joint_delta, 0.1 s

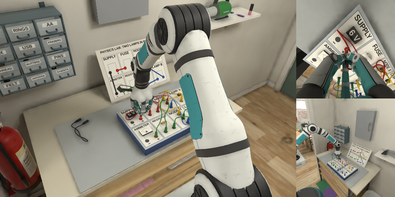R joints 12 43 93 0 44 80, 628 -122 112, 0 0 -100, -4 -100 0, 1, tips 0 -9 147, 8 -4 147, 6 6 147, -5 7 147, -8 -4 148. Torso joints 729. Base. Camera -35 255 811, 66 -41 -63, -52 -85 1

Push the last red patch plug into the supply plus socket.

R501502500500498499499t500512493i488503493m490488490r508486490l515505491 B500500500
